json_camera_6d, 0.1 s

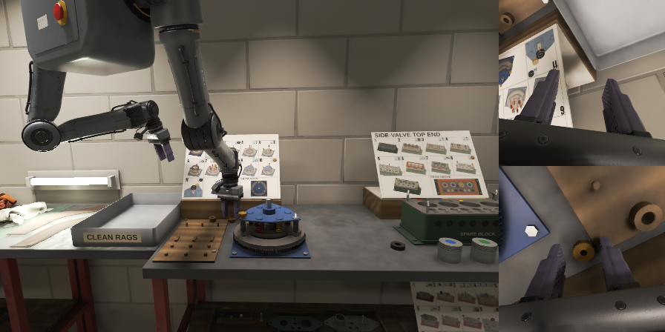R -75 200 1110, 2 98 17, -92 -5 39, 43. L -352 -36 1153, 24 88 40, -75 -10 65, 52. Base. Camera 419, -2 -98 -18
{"right": {"position": [-0.075, 0.200, 1.110], "rotation": [-0.392, 0.166, -0.905, -0.920, -0.050, 0.390], "gripper": 0.043}, "left": {"position": [-0.352, -0.036, 1.153], "rotation": [-0.615, 0.458, -0.641, -0.752, -0.097, 0.652], "gripper": 0.052}, "base": [0.000, 0.000, 0.000]}

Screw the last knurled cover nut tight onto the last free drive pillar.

{"right": {"position": [-0.075, 0.212, 1.114], "rotation": [-0.392, 0.174, -0.903, -0.920, -0.050, 0.390], "gripper": 0.003}, "left": {"position": [-0.352, -0.036, 1.153], "rotation": [-0.615, 0.458, -0.641, -0.752, -0.097, 0.652], "gripper": 0.052}, "base": [0.000, 0.000, 0.000]}
